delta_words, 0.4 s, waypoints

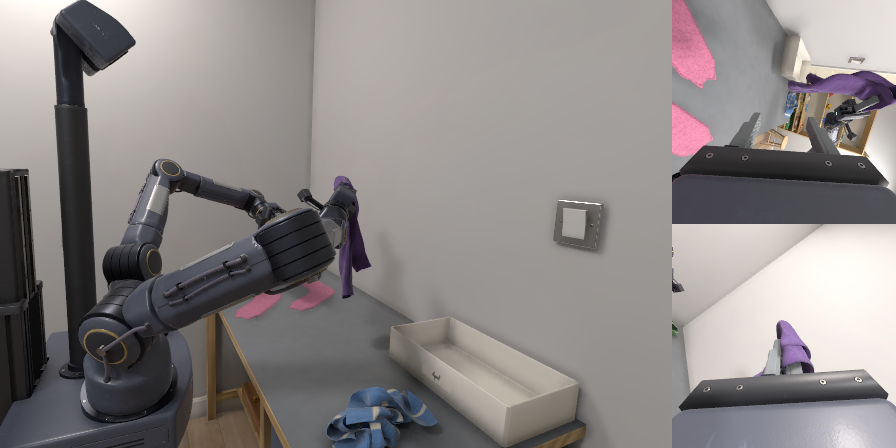R 19 57 1053, 13 -39 91, 46 -79 -41, 4. L -166 226 1262, 60 42 -68, 28 -91 -31, 66. Base. Camera 1231, 1 14 99, 100 -4 0

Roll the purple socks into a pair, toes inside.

R right 7 up 28 near 29 tipaway 4 cw 12 tipright 32 close 4 L right 0
